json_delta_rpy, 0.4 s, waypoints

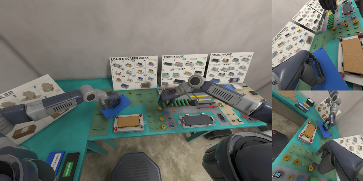R 413 -217 150, 0 1 -100, 17 99 1, 16, tips 15 26 124, 15 69 125, 6 44 74, -10 40 66, -21 39 59. L 472 108 109, 1 0 -100, -60 80 0, 36, tips 15 -11 124, 14 -80 125, 7 -45 63, -10 -42 56, -22 -42 51. Base. Camera 111 -7 666, 65 -5 -76, -8 -100 0

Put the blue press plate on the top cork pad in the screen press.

{"right": {"position": {"x": -0.1, "y": 0.0, "z": 0.0}, "thumb": {"thumb_x": 0.2, "thumb_y": 0.3, "thumb_z": 0.0}, "index": {"index_x": -0.1, "index_y": -0.3, "index_z": -0.1}, "middle": {"middle_x": -0.1, "middle_y": 0.2, "middle_z": 0.4}, "ring": {"ring_x": 0.0, "ring_y": -0.1, "ring_z": 0.0}, "little": {"little_x": 0.5, "little_y": 0.1, "little_z": -0.2}}, "left": {"position": {"x": -74.6, "y": -59.3, "z": 0.6}, "rotation": {"roll": -0.1, "pitch": 0.2, "yaw": -25.2}, "grip": 0.22, "thumb": {"thumb_x": 0.9, "thumb_y": -24.0, "thumb_z": -3.9}, "index": {"index_x": 2.9, "index_y": 23.6, "index_z": -4.6}, "middle": {"middle_x": 0.0, "middle_y": 0.0, "middle_z": -0.1}, "ring": {"ring_x": 0.2, "ring_y": 0.1, "ring_z": 0.1}, "little": {"little_x": 0.5, "little_y": 0.4, "little_z": 0.3}}, "base": {"forward": 0.0, "left": -0.1, "turn_left": 0.0}}
